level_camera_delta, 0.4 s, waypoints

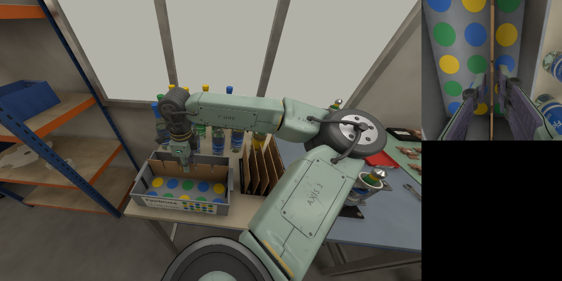R -86 414 322, 1 100 1, 11 -1 99, 18. Base. Head 6 42. Camera 505, 0 67 74, 100 0 0

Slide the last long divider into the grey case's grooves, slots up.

R500490500500500500501 B500500500 E500500
